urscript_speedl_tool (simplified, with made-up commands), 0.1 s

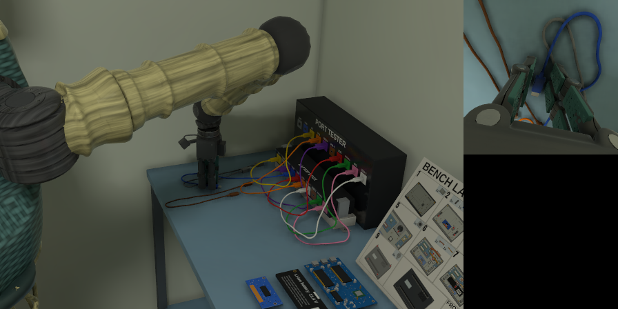R -56 839 1491, -1 100 0, 19 0 98, 25. Base. Camera 862, 1 45 89, 100 -2 0

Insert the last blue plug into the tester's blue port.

speedl(in_tool([0.003, 0.006, 0.005, 0.00, 0.00, 0.00]), a=5)
rq_move(255)
set_base([0.000, 0.000, 0.00])
